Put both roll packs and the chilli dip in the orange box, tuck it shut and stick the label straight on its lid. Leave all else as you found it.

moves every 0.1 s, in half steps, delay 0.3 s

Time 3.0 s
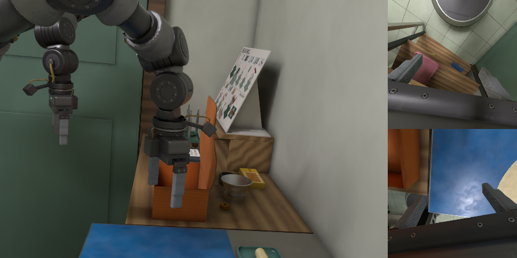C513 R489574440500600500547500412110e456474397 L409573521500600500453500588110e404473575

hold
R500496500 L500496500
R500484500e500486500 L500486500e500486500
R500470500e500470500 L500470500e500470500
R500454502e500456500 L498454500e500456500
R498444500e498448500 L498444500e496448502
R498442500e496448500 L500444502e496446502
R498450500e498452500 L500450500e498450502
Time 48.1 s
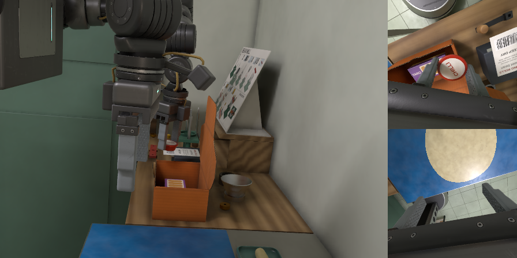C513 R481542381500600500499500400110e431441359 L489570506497600503550499587052e483475555

L512522479498500496500
L504518496
hold
hold
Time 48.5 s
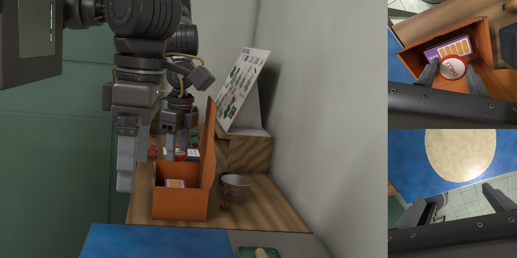C513 R481542380500600500499500400110e431441359 L495572492503600503549495587052e482478543

hold
L498520498
L498542498
L498556498
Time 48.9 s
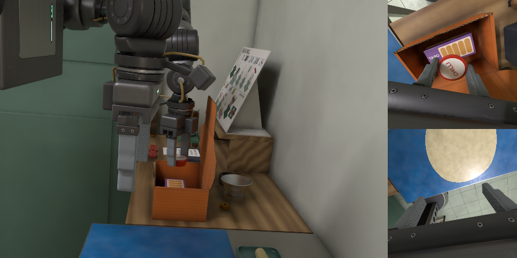C513 R481542381500600500499500400110e431441359 L495573491504600503549496587052e482478543

L500552500
L498546500
L500538500498500498500
L498530500
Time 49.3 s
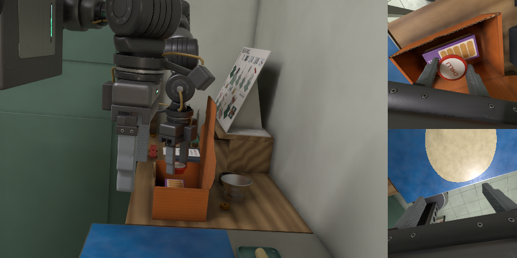C513 R481542380500600500499500400110e431441359 L495580491504600503549496587052e482483542

L500522502e501510494
L500512502
L500504500500500500511
hold
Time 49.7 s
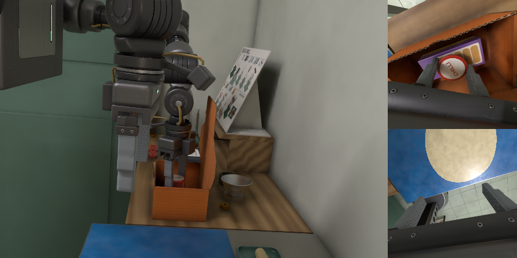C513 R481542380500600500499500400110e431441359 L495588491504600502549496587052e481490541

hold
hold
hold
hold
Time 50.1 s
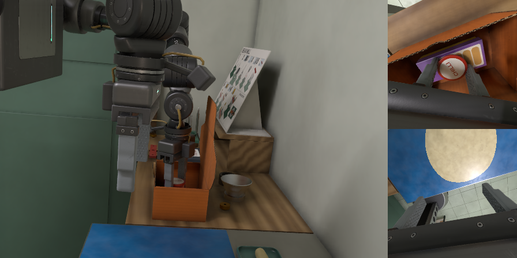C513 R481542380500600500499500400110e431441359 L495589491504600502548496587061e481489541

hold
R498498498
R497496494
R495494489500500498500
R493492485
R490490481502500496500e475494488
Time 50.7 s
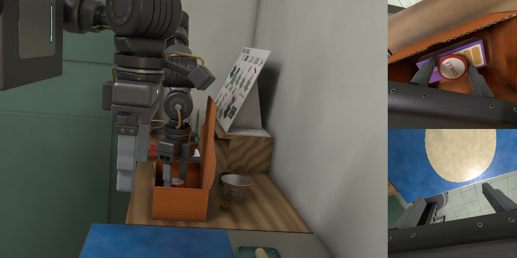C513 R481542380500600500499500400110e431441359 L495589491504600502548496587063e481489541

R486488477502500496500e467494483
R484486476503500494500e462496480
R482486474505498494500e458500478
R480486472505498494500e452502478
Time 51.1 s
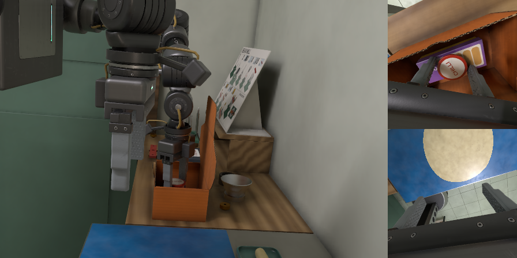C513 R480540377502600501499501400110e428441357 L495589491504600502548496587063e481489541

R478488472507498495500e448506475
R474490476507498493500e444510475
R474492478509496491500e444514475
R472496481509494491500e440520472
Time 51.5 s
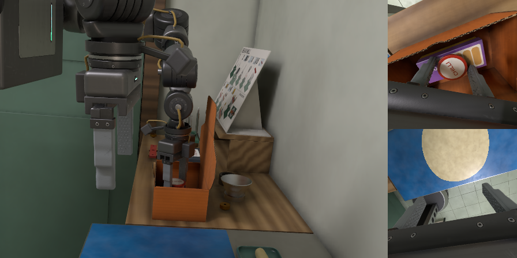C513 R476537372506600504500504400110e420441353 L495590491504600502548496587063e481489541

R473500486511494491500e440526472
R475504492513492491500
R476508500515490489500
R479512510515486487500
